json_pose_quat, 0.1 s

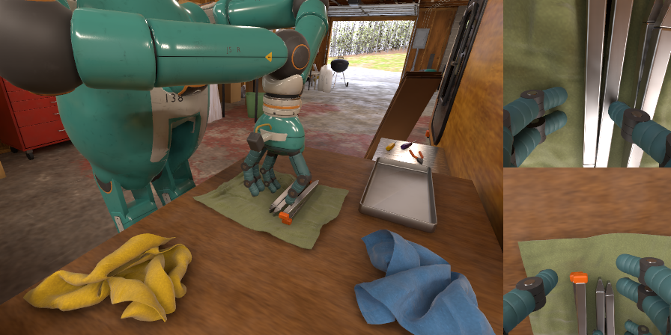R 463 -111 892, -1 0 -100, -100 -1 1, 50, tips 0 -34 146, 12 33 147, -12 33 147. L 424 31 825, 9 -1 -100, 100 1 9, 35, tips 0 27 146, 12 -25 147, -12 -25 147. Base. Camera 655 -511 1138, -47 78 -41, 85 53 3
{"right": {"position": [0.463, -0.111, 0.892], "rotation": [0.005, 0.709, -0.705, -0.004], "gripper": 0.050, "thumb": [0.000, -0.034, 0.146], "index": [0.012, 0.033, 0.147], "middle": [-0.012, 0.033, 0.147]}, "left": {"position": [0.424, 0.031, 0.825], "rotation": [0.034, 0.703, 0.710, 0.028], "gripper": 0.035, "thumb": [0.000, 0.027, 0.146], "index": [0.012, -0.025, 0.147], "middle": [-0.012, -0.025, 0.147]}, "base": [0.000, 0.000, 0.000]}

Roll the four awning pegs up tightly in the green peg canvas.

{"right": {"position": [0.463, -0.112, 0.892]}, "left": {"position": [0.419, 0.029, 0.824], "rotation": [0.033, 0.703, 0.710, 0.027], "gripper": 0.034}}
